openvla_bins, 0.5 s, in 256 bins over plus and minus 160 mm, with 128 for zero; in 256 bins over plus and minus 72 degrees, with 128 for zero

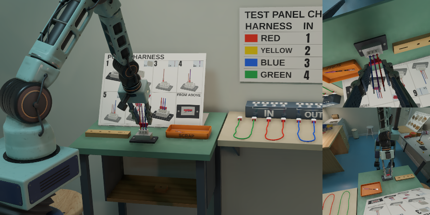R -66 40 1955, 18 63 76, -97 -3 25, 33. Base. Camera 699, -5 -95 -30

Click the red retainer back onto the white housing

128 135 127 127 128 129 36 128 128 128
